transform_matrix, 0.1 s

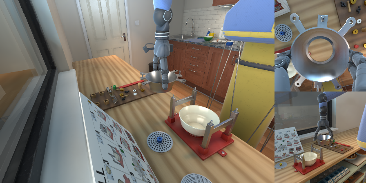R 621 -191 191, 1 0 -100, -50 -87 -1, 150, tips 0 -91 177, 15 82 178, -15 82 178. Base. Camera 1030 261 455, -44 -75 -49, -84 54 -6
matrix: 0.869 -0.495 0.008 0.621 -0.495 -0.869 0.005 -0.191 0.005 -0.008 -1.000 0.191; gripper: 0.150; thumb: 0.000 -0.091 0.177; index: 0.015 0.082 0.178; middle: -0.015 0.082 0.178
base: 0.000 0.000 0.000

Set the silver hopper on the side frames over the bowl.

matrix: 0.683 -0.731 0.007 0.616 -0.731 -0.683 0.000 -0.149 0.004 -0.005 -1.000 0.237; gripper: 0.135; thumb: 0.000 -0.058 0.184; index: 0.015 0.059 0.182; middle: -0.015 0.059 0.182
